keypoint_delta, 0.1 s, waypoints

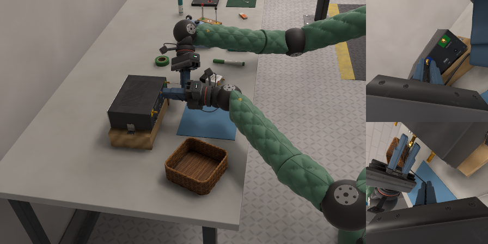R -44 768 1095, -5 70 -71, -65 52 56, 2. L -104 733 1029, -98 -1 20, 7 93 36, 16. Camera 1710, -4 64 77, 100 7 0

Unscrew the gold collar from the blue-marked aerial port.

R500500502497502502502497497 L501500499499485495501514506
